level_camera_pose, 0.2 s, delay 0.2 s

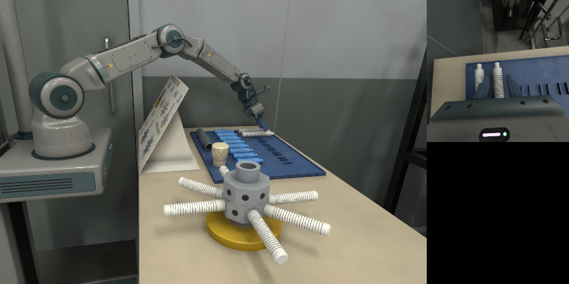R 232 338 1198, 51 85 11, 23 -1 -97, 37. Base. Camera 391, 1 33 94, 100 -4 0
R558584549551585511523499403037 B500500500

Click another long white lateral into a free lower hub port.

R558591549551585511523499403000
